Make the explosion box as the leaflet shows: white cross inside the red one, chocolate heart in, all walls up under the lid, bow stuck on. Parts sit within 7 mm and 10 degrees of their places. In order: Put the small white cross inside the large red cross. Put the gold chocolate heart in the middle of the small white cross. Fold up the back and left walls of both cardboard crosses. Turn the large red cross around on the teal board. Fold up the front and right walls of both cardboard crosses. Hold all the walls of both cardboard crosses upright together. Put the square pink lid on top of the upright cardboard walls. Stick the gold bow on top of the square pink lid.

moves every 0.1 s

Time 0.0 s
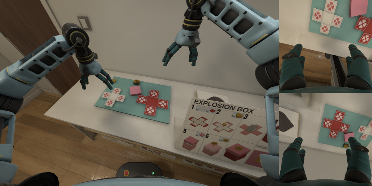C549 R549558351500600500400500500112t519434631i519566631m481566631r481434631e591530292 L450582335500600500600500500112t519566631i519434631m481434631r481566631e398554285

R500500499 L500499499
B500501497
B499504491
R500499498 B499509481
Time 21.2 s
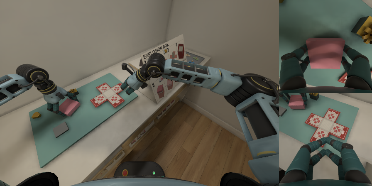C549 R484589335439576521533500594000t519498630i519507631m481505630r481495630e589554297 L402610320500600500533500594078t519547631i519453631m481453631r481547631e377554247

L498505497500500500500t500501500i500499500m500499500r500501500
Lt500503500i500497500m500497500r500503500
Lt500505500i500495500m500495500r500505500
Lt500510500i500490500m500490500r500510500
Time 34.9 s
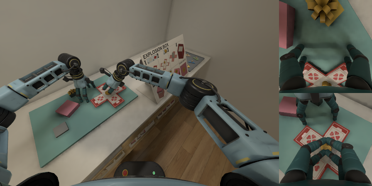C549 R453603348437577511517500599000t519498630i519507631m481505630r481495630e552561302 L420613348497600500501500600107t518562632i519439631m481439631r481561631e392561277

L510502499i500502501m500501501r500499501
L510502499t500496501i500508502m500507502r500493502
L507501500500500499500t500492502i500513503m500514503r500487503
L505499500500500497500t500489502i500517503m500519503r500481503
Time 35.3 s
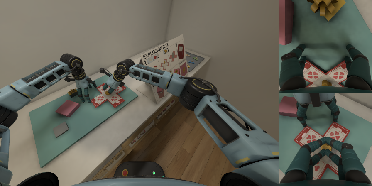C549 R453604348437577511517500598000t519498630i519507631m481505630r481495630e552561302 L422613348497600500501500600100t518559632i519443632m481439631r481561631e392561278

L504498500500500493500t500492501m500517503r500483503
L503497500500501490500t500497501i500509502m500513503r500487503
L502495500500501487500t500501500i500504500m500505501r500493501
L502492499500501486500t500503499i500499499m500497499r500497500e494497493
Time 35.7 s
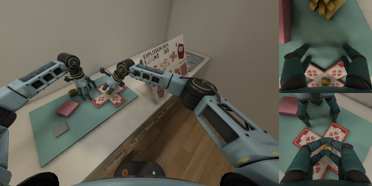C549 R453603348437577511517500599000t519498630i519507631m481505630r481495630e552561302 L423612348506600500500500600085t518553634i519451634m481452634r481554633e391561277

L503489498500501486500t500504498i500496498m500494498r500500499
L505487499500501486500t500507498i500487498m500487497r500507498
L507486499500501487500r500507498
L508486499500501488500r500507498
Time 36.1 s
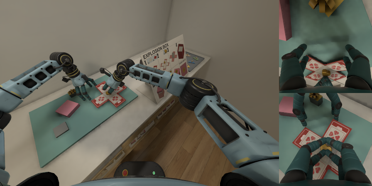C549 R453604348437577511517500599000t519498630i519507631m481505630r481495630e552561302 L424608348520598500501500600100t518559632i519443632m481442632r481560631e390560275

L509487499500500490500i500496499r500505499
R501504499 L510487499500500491500r500502500
L513488499500500492500r500499501
L516489499500500491500r500497501
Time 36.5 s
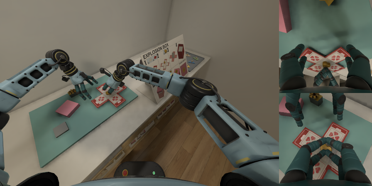C549 R453604348437577511517500599000t519498630i519507631m481505630r481495630e553561301 L427604347530595500501500600105t518560631i519439631m481439631r481564630e389560274

L520491499500500491500
L523493499500500491500t500498500i500503500m500503500r500495500
L525496498499500491500t500494501i500510502m500510502r500490502
L525499498500500491500t500496500i500504500m500504500r500496500
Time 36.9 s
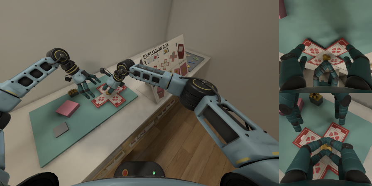C549 R453604348437577511517500599000t519498630i519507631m481505630r481495630e553561301 L434602347539592500501500600101t518558632i519442632m481442632r481558631e390561275

L524500498500500491500t500497500i500503500m500503500r500497500
L521501499500500492500t500493501i500510501m500510501r500489501
L518501499500500493500t500497499i500502499m500502499r500497499
L515501500500500495500t500498499i500502499m500502499r500498499
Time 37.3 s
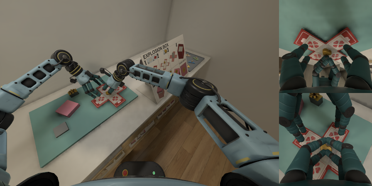C549 R453604348437577511517500599000t519498630i519507631m481505630r481495630e553561301 L441602347547588500501500600086t518552632i519449632m481450632r481550632e390563275

L513501499t500490500i500515500m500515500r500485500
L512500499500500498500t500499500i500499500m500500499r500499500
Lt500502500m500497500r500503500
L504499499500500500500t500508499i500490499m500490499r500511499
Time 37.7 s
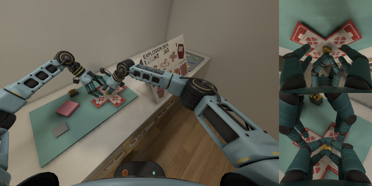C549 R453604348437577511517500599000t519498630i519507631m481505630r481495630e553561301 L444602347550587500501500600081t518549632i519452632m481452632r481547632e391563276

L494499500500500506500i500493499m500493500
L483497500500500511500t500506500i500493499m500493499r500508499
L470496501500500516500t500506500i500494499m500494499r500506499
L461497501500500518500t500505500i500495500m500494500r500506500
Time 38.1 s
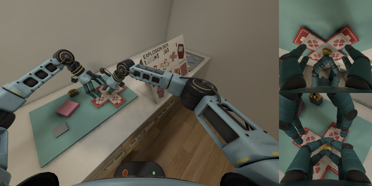C549 R453604348437577511517500599000t519498630i519507631m481505630r481495630e553561301 L440602347542591499501500600098t518557631i519443631m481444631r481556631e391562276

L459504501500500520500t500506500i500493500m500493500r500507500
L462510501500500519500i500495500
L474511501500500515500r500503500
hold
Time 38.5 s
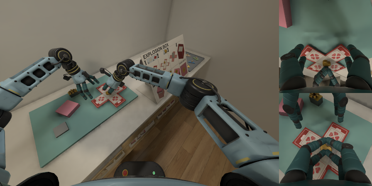C549 R453604348437577511517500599000t519498630i519507631m481505630r481495630e553561301 L428604347524597499501500600110t518563631i519437631m481437631r481563631e390560276

hold
L498501500
hold
hold
hold
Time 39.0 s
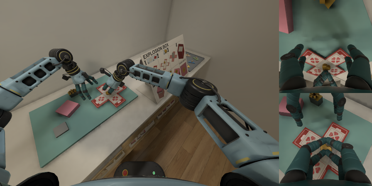C549 R453604348437577511517500599000t519498630i519507631m481505630r481495630e553561301 L426605347520598499501500600110t518563631i519437631m481437631r481563631e390560276

hold
L504503498500499493500i500499500
L506507496501497487500t500501500m500499500r500501500
L508510495501496483500
L508511495501496482500
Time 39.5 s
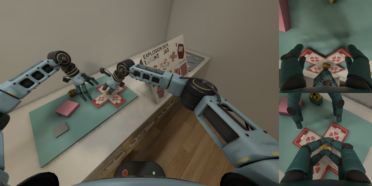C549 R453604348437577511517500599000t519498630i519507631m481505630r481495630e553561301 L428607347530595501499500600112t518564631i519436631m481436631r481564631e389561274

L507512497500497487500
L506513498
L506510499500499497500
L507507499
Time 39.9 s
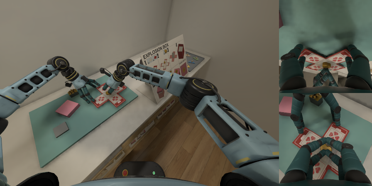C549 R453604348437577511517500599000t519498630i519507631m481505630r481495630e553561301 L430610346540591502496500600112t518564631i519436631m481436631r481564631e388563271

L507503499
L507500500
R502504499 L506498500500500498500
L504495500500500497500
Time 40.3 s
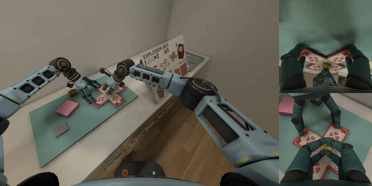C549 R453604348437577511517500599000t519498630i519507631m481505630r481495630e553562302 L432611346541591502496500600112t518565631i519436631m481436631r481564631e388564272

L503491500500500495500
R503504499 L504487499501500493500t500499500
L505484500501500492500
L507483499501500491500
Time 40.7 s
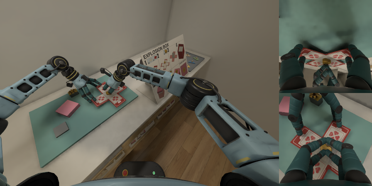C549 R453604348437577511517500599000t519498630i519507631m481505630r481495630e554562302 L433608346547588502496500600112t519565631i519435631m481436631r481564631e388563271

L509482500500500490500
L511481500500500488500t500499501i500501501
L511483500500501488500
L511484499500501489500
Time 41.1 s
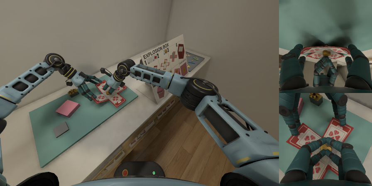C549 R453604348437577511517500599000t519498630i519507631m481505630r481495630e554562302 L436602346556583502496500600112t519564631i519435631m481436631r481564631e388563271

L513485499500500490500
L516486499500500491500i500501500
L513489499500500493500i500501500
hold
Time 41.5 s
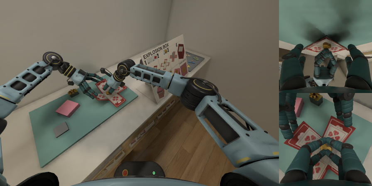C549 R453604348437577511517500599000t519498630i519507631m481505630r481495630e554562302 L440598346564577502496500600112t519564631i519436631m481436631r481564631e388564271

Li500501500
Lt499499500
hold
hold
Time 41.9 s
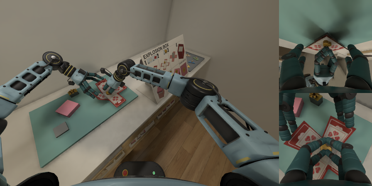C549 R453604348437577511517500599000t519498630i519507631m481505630r481495630e554562302 L441597346566575502496500600110t518563631i519437631m481436631r481564631e388564271

hold
L510496500501500497500i500499499
L518492500501500494500i500501500m500502501r500498501
L523490499501500493500t500492502i500513503m500514504r500485504
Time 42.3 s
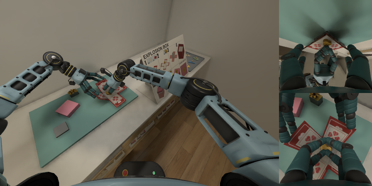C549 R453604348437577511517500599000t519498630i519507631m481505630r481495630e554562302 L443596346567574503497500600110t518563631i519437631m481436631r481564631e388564271

L524490499500500493500t500482504i500529505m500530505r500470505
L523492499500500493500t500470503i500546501m500546501r500454501e502500503
L522493500500500493500t500470501i500547497m500547496r500454496
L520495500t500477498i500534493m500537492r500465492
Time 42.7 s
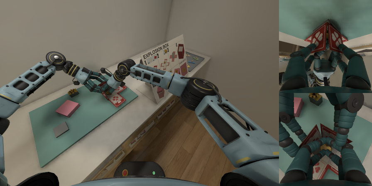C549 R454603348437577511517500598000t519498630i519507631m481505630r481495630e554562302 L449593346573569502497500600046t518537635i519475635m481462636r481525635e388564271

L520497501t500474489i500523487m500541482r500472483
L518497501t500481493i500513491m500530488r500494493
Ri500462469 L513497501t500488497i500504496m500518495r500506500
Ri500463470 L501497501500499501500t499497502i500501501m500506501r500508506
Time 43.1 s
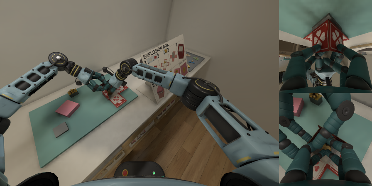C549 R455603348436576509516502599000t519497630i519506630m481505630r481495630e555562301 L452593345573568502497499600039t520536631i519481630m481465632r481505625e388564272

L489499501499499504500t499494502i500508504r500497505
L474502500499499508500t499496502i500506503m500506501r500495503
L463506500499499511500t499499501i500504501m500505501r500498501
Ri500462469 L459506501499499515500t500503501i500501499m500503501r500503501
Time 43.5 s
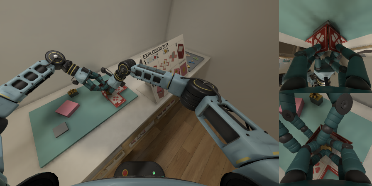C549 R453603348437577510517501599000t519497630i519506631m481505630r481495630e553562301 L446594346569572502497500600035t519534634i519483634m481464634r481505630e387563271

L464505501499499517500t500511502i500490499m500493503r500512501
L476502501500500515500t500522501i500469498m500477501r500536501
Lt500524498i500457497m500475498r500549500
L495500500500500505500t500519497i500464498m500479496r500544500
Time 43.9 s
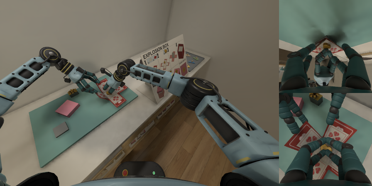C549 R453603348437577511517500599000t519497630i519506631m481505630r481495630e553561302 L437595346557582502497499600078t519554635i519460633m481449636r481533633e387561271

Lt500511497i500479498m500487496
Lt500506498m500492497
Lt500501498m500498498r500505499
Lt500497499m500502499
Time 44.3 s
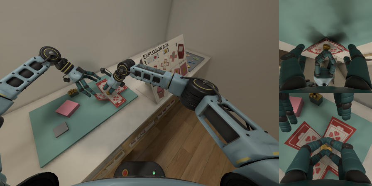C549 R453603348437577511517500599000t519497630i519506631m481505630r481495630e553561302 L436595346556583502497500600110t519565632i519439631m481436632r481560632e387561271

Lt500496499
hold
L501500500
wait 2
R508493498 L501496499502505506500
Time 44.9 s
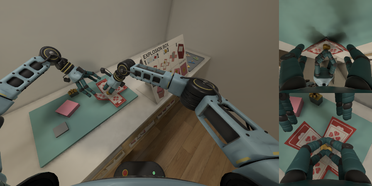C549 R453603348437577511517500599000t519497630i519506631m481505630r481495630e553561302 L436595346556583502497500600106t519561631i519439631m481439632r481561631e387561271

R517483495500501500500 L502492499504509512500
R532477488500504499500 L505488498506513518500
R544476478499508498500 L511488496506515520500t500499500
R554480471498511497500 L521490492506518519500t500495502i500507502m500506502r500493502
